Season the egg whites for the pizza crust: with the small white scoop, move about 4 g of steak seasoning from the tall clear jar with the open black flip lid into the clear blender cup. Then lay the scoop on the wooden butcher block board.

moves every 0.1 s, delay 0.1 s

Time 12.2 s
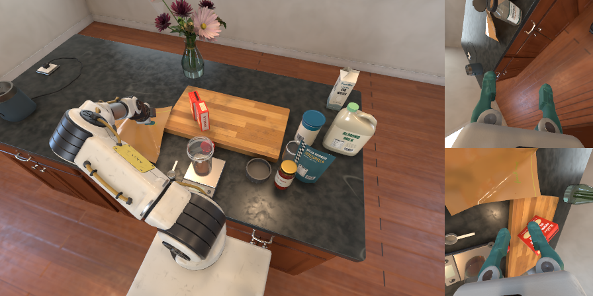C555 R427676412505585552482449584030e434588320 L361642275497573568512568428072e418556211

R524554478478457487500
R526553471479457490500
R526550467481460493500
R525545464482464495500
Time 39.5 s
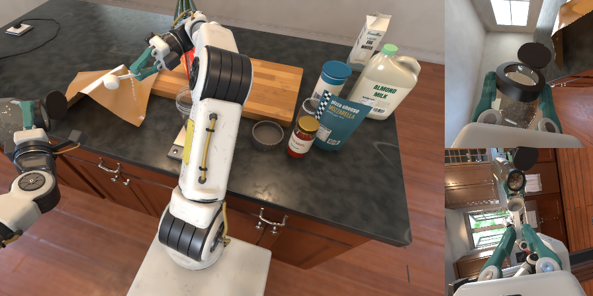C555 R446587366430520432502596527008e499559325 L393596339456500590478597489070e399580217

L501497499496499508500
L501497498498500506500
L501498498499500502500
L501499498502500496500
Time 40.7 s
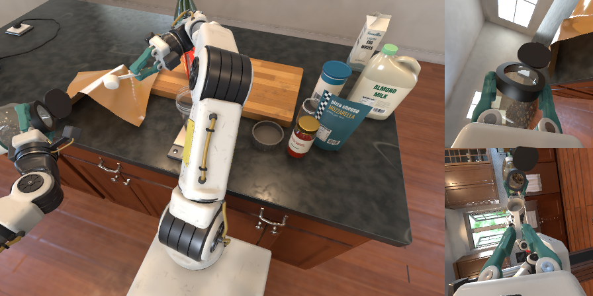C555 R446587366430520432502596527008e499559325 L392597339455500590503600501070e396587217

hold
hold
hold
L501498498500500501500
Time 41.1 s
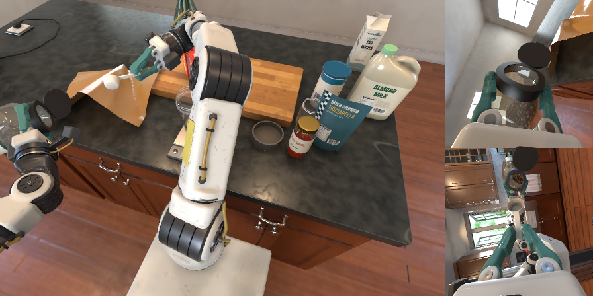C555 R446587366430520432502596527008e499559325 L392597339455500590503600501070e396587217

R500499498
R494501494496499499500
R485504490490499498500e499504505 L501499499
R473508484483498496500e500507509 L501499499
R464511479477498495500e496509511
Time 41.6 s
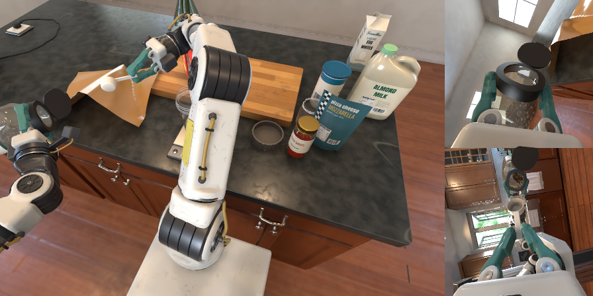C555 R444587365431518430502597523008e498559326 L392597339455500590504600502070e396587217

R458513476474497494500e491510513
R457513475473497493500
R459511477476498494500
R463509479480499495500
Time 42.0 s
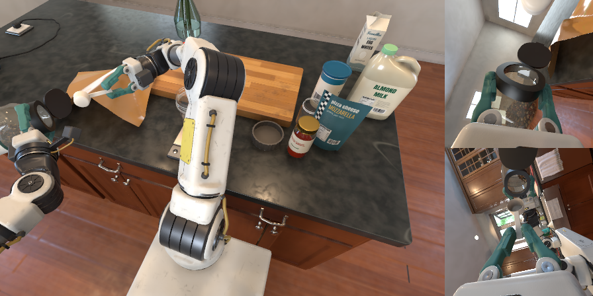C555 R427593356435497424511599487008e495563331 L392597339455500590504600502070e396587217

R467505481486500496500
R469502481490501496500
R469501482492501496500
R470500482492501496500
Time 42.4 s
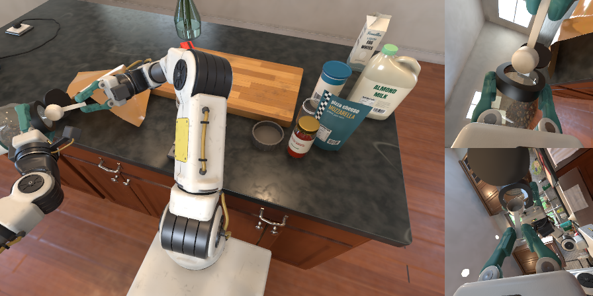C555 R414596349435485425516593467008e490565333 L393597339455500590504600502070e396587217

R475499483491499495500
R481499483490496493500
R486498483492495490500
R489498484495494489500
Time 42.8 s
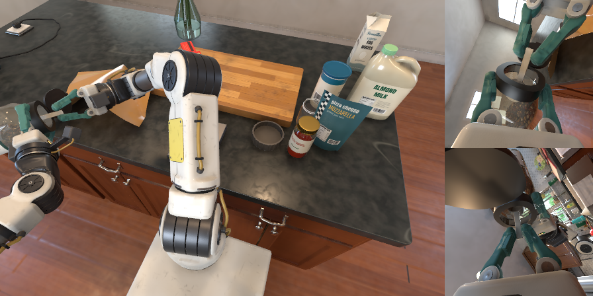C555 R402596342435479426524586455008e485566334 L393597339455500590504600502070e396587217

R493499489505496488500
R496500495517498488500
R497500498525501492500
R497500499528503498500
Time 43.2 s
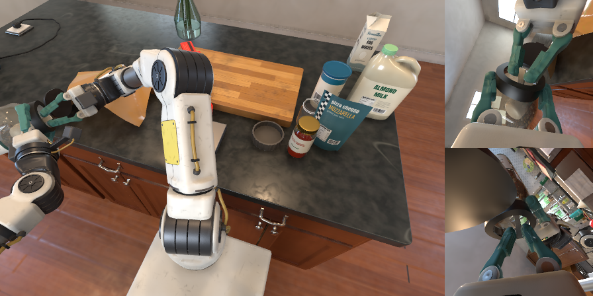C555 R398597338437494422541582461008e482562330 L393597339455500590504600502070e396587217

R496500499527503505500
R496501500527501509500
R497501501526498511500
R499501501525495511500
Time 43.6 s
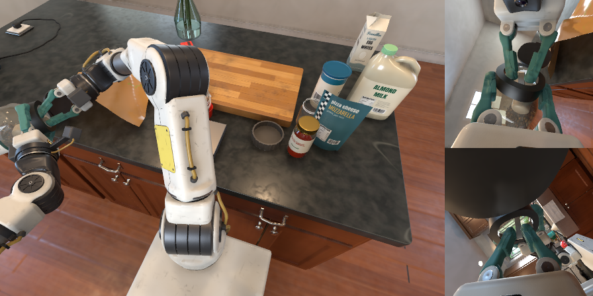C555 R396597339434520427536593493008e481556323 L393597339455500590504600502070e396587217

R500502501525493512500
R500502500526493512500
R500501500526494511500
R500500499527495509500
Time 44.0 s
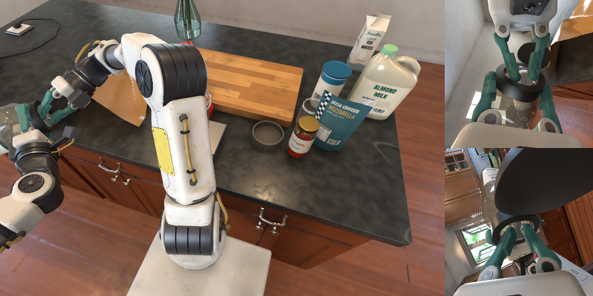C555 R396598340436534432519594529008e481554321 L393597339456500590504600502070e396587217

R501500499527496509500
R501500499527496510500e505491484
R501498499519497514500
R502497499509496519500
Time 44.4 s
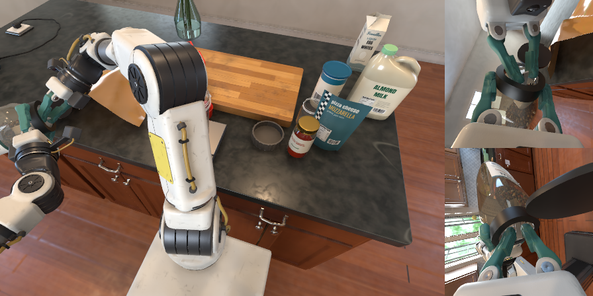C555 R396599340434549443504578562008e482550314 L393597340456500590504600502070e396587217

R502497499502497516500
hold
R501498498500500502500
R501499497
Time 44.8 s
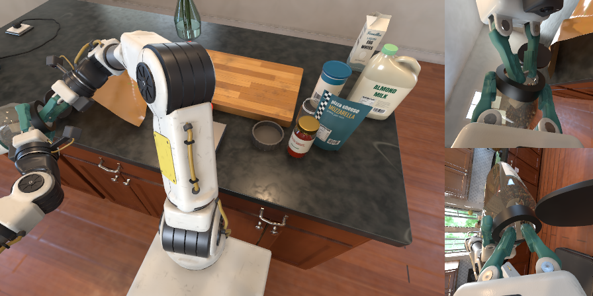C555 R396598340427540444487572568008e484550314 L393597339456500590503600501070e396587217

hold
hold
R502498498486499498500
R503496497472498496500
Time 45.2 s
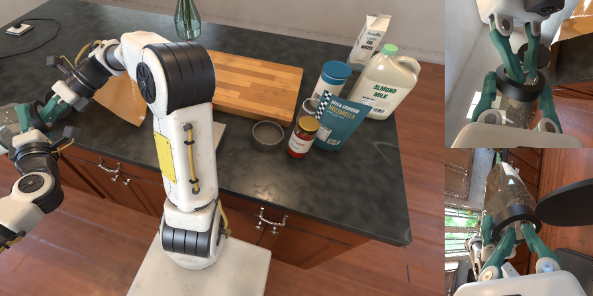C555 R396598340427540444487572569008e484550314 L393597339455500590504600502070e396587217

R503496498466499495500
R503496498468499494500
R503496497472501493500
R503496496477502493500
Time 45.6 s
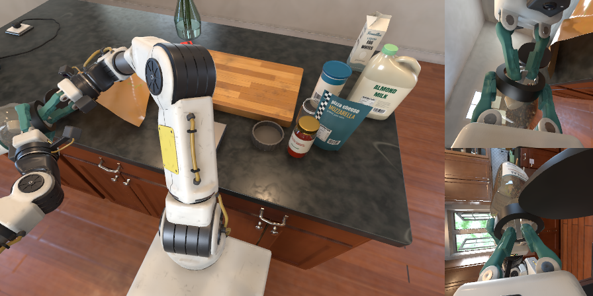C555 R397597339430519431492594533008e484555323 L393597339455500590504600501070e396587217

R502496496480503494500
R502497497480503494500
R502497498482502494500
R502498498484502494500e504504505
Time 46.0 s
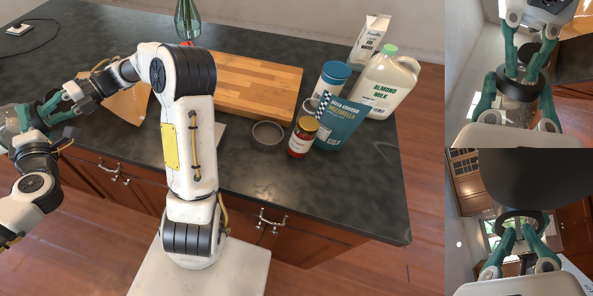C555 R397596339429505430501600507008e484557326 L393597339455500590503600502070e396587217

R502498498491501497500
hold
R501499498506499503500
R500500498514498506500
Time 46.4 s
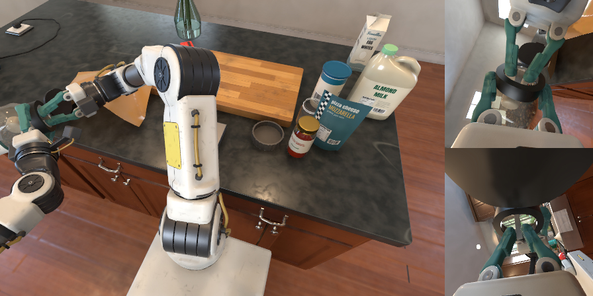C555 R398596339428497431507599488008e485558327 L393597339455500590503600502070e396587217

R500501499525497511500
R500502499533497514500
R501502499539497515500
R503500499541498515500
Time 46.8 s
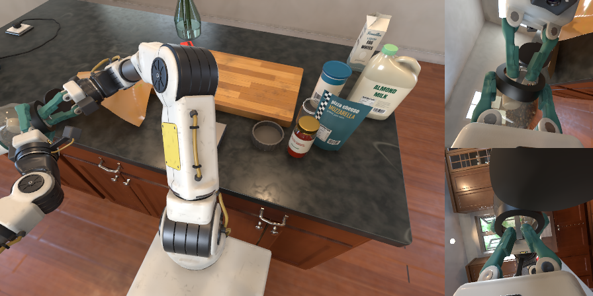C555 R397597339430509429493598519008e485557325 L393597339455500590504600502070e396587217

R503499500542499514500
R503499500541499513500e504484474
R504499501537498512500
R506498503533496511500
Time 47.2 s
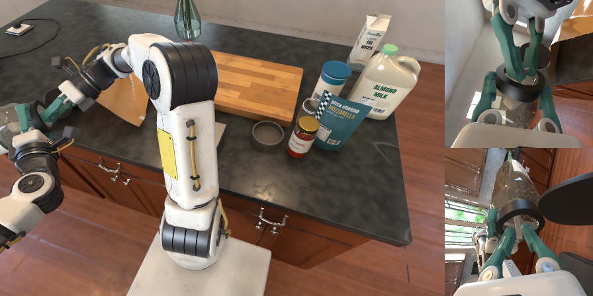C555 R398597340427533440475569568008e485551316 L393597339456500590504600502070e396587217

R508497505530495510500
R509497506529494510500
R509497506527495510500
R511496506525495508500
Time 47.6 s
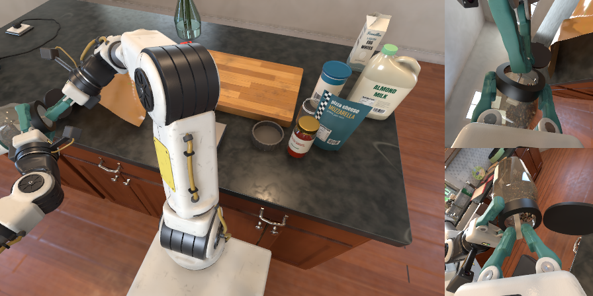C555 R400597342424546453463529588008e486546307 L393597340456500590504600502070e396587217

R518495508518496505500
R525496511511498502500
R531496514505499499500
R533496514502500498500
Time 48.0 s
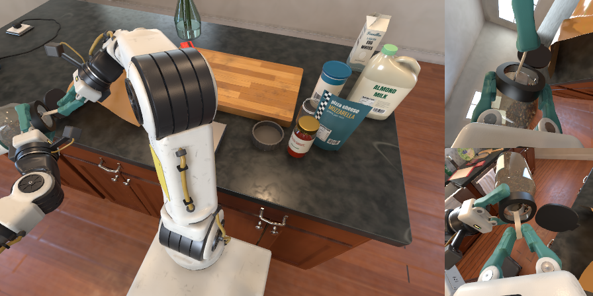C555 R407596346422551462457501590008e485544301 L393597340456500590504600502070e396587218

R530496512501500497500
R525496509
R514497504
R506498501
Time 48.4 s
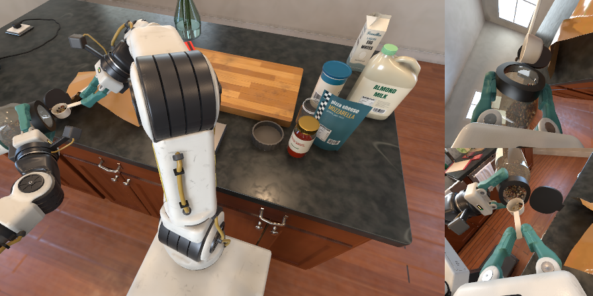C555 R417595351424554464457500590008e486544299 L393597340456500590503600502070e396587217

hold
hold
hold
hold
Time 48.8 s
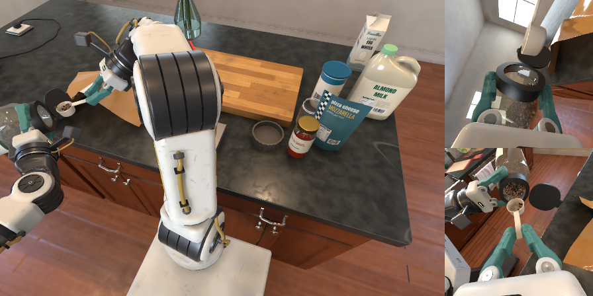C555 R420594352424554464457500590008e487544300 L393597339455500590504600502070e396587217

R511500501500503500500
R523501504500507500500
R538502508500513501500
R549503511500516501500
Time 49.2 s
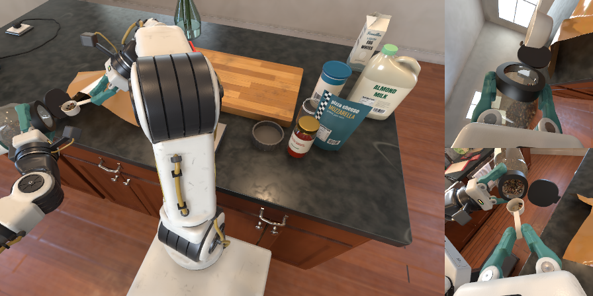C555 R424595353422554467461500592008e487544297 L393597339456500590504600502070e396587217

R555504513500518501500
R557504514500518501500
R557504514500519501500
R558504514500519500500
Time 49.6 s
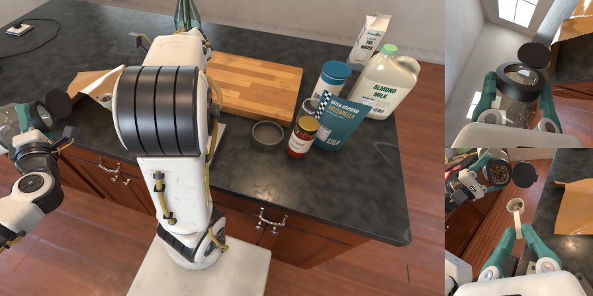C555 R444596359416552487484500599008e485542291 L392597340456500590504600502070e396587218

R557504513500519500500 L501497498498499505500
R558504513500519501500 L501495498497498509500
R558504514500519501500 L501495498496498510500
R557504514498519501500 L501496499495499510500
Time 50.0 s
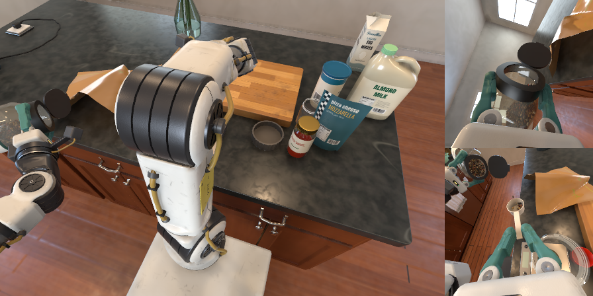C555 R467598365415551510511500599008e487542290 L392597339454500589498600500070e397586218

R549504511491519502500 L501497499495500509500
R539503507482518505500 L501497498496500509500
R522501502469516509500e512504515 L501497498496500509500
R507499497457514513500 L501496499495500510500
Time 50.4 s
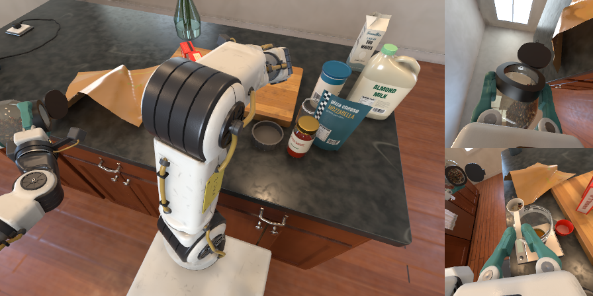C555 R487600370418551525536512593008e493543294 L392596339454500589487599494070e398582218

R498499495451512515500 L501496499495500510500
R498498495450512516500 L501497499496500510500
R498497495453513518500 L501497498496500509500
R498497495454515519500 L501496498496500508500
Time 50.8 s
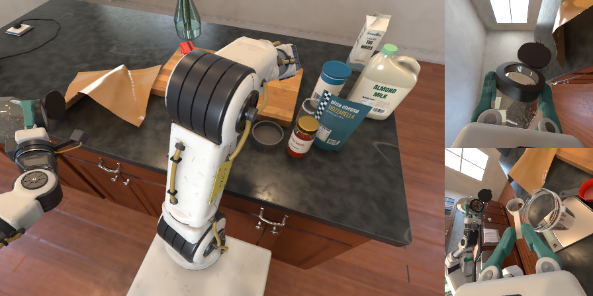C555 R488600369412547512543564564008e497546301 L392595339454499589476596488070e400579218

R497497495457517520500
R498496496460519521500 L501498498500500501500
R498496497461520521500 L500500498503500496500
R498496498461519521500 L500501498506500490500
